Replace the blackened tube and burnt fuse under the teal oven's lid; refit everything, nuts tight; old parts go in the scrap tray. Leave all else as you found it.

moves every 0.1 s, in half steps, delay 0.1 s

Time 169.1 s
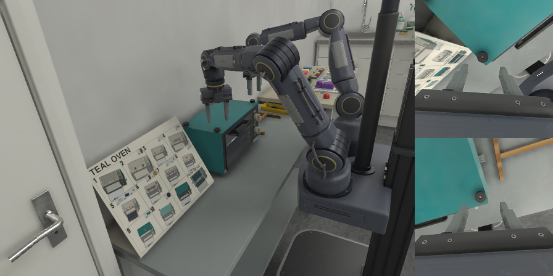C527 R549612577500600499570501571065e624542561 L503612501500600500598500520064e543545436

R593450493 L547448421
R583460496 L543458429
R560472499502500499500 L529472448
R538482498 L517484469
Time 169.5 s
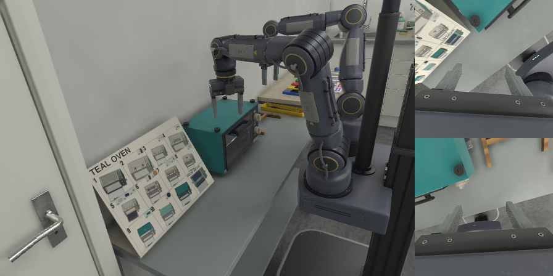C527 R569601576500600500570500571080e644539555 L513601484500600500598500520079e560540422

R516490499 L509492484
R506496498
hold
L502498499
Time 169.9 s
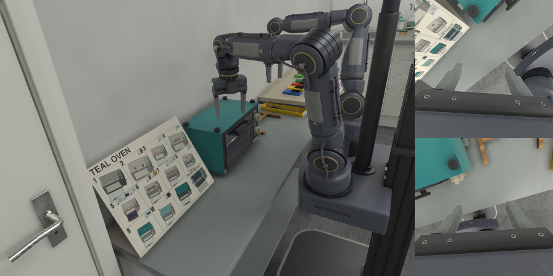C527 R571600576500600500570500571080e646539554 L513600482500600500598500520079e562540421

hold
hold
hold
hold
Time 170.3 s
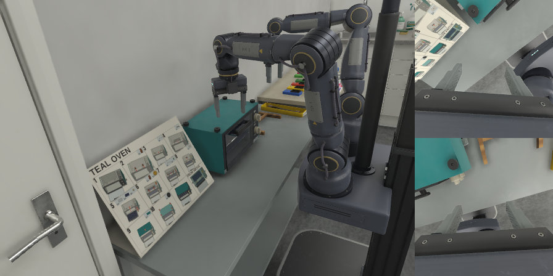C527 R571600576500600500570500571080e646539554 L514600482500600499598500520079e562540421

hold
hold
hold
hold
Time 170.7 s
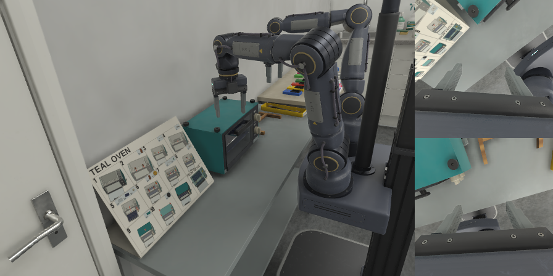C527 R571600576500600500570500571080e646539554 L514600482500600499598500520079e562540421

done
